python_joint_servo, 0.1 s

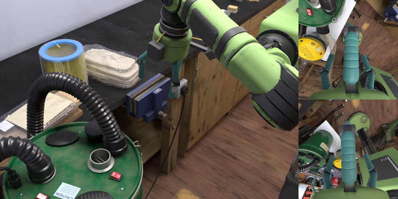R joints 130 1 -95 72 -51 98 -108, 409 62 1357, 0 0 -100, 0 -100 0, 102. L joints 61 127 -28 129 -54 96 -104, 229 405 1308, 16 -1 -99, 85 -50 14, 96. Torso joints 878. Camera -177 934 1769, 51 -60 -61, -76 -65 1
right.servo_j([2.265, 0.022, -1.657, 1.261, -0.887, 1.716, -1.882])
right.gripper.move(0.102)
left.servo_j([1.059, 2.220, -0.491, 2.252, -0.941, 1.683, -1.813])
left.gripper.move(0.096)
torso.move(0.878)

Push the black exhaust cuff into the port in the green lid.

right.servo_j([2.265, 0.023, -1.658, 1.263, -0.887, 1.715, -1.881])
left.servo_j([1.089, 2.272, -0.600, 2.238, -1.004, 1.630, -1.741])
left.gripper.move(0.093)
